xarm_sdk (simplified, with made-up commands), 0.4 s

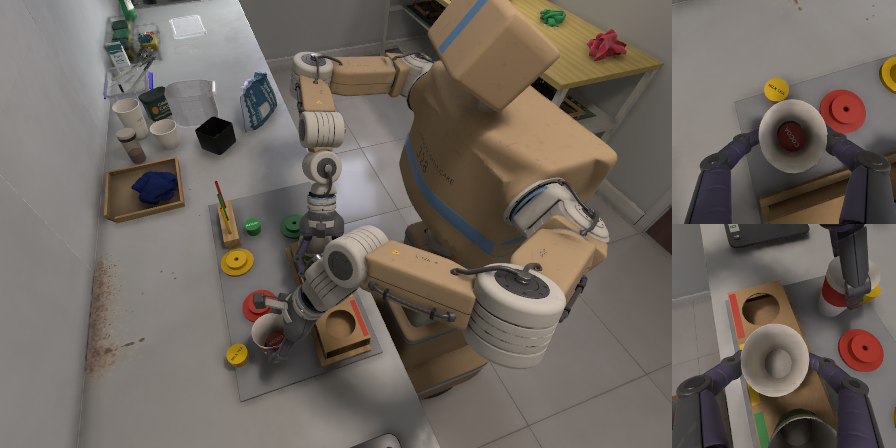R 421 110 935, 20 56 -81, 94 -35 -1, 60, tips 0 -48 146, 0 29 146. L 552 204 930, 48 -14 -87, -27 -96 0, 60, tips 0 48 146, 0 -28 147. Base. Camera 531 510 1614, -21 -60 -77, -94 33 0
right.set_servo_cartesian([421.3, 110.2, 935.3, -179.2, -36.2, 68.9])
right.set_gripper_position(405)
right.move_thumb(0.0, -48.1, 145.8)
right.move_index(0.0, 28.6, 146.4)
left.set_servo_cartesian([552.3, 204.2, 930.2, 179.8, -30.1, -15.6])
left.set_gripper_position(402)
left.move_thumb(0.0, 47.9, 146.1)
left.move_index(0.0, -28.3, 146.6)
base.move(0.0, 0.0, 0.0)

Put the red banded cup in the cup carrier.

right.set_servo_cartesian([421.3, 110.8, 933.8, -179.2, -36.2, 68.9])
right.set_gripper_position(399)
right.move_thumb(0.0, -49.1, 145.8)
right.move_index(0.0, 29.7, 146.4)
left.set_servo_cartesian([549.2, 204.7, 952.9, 179.7, -30.0, -16.1])
left.set_gripper_position(301)
left.move_thumb(0.0, 42.6, 146.1)
left.move_index(0.0, -19.6, 144.7)
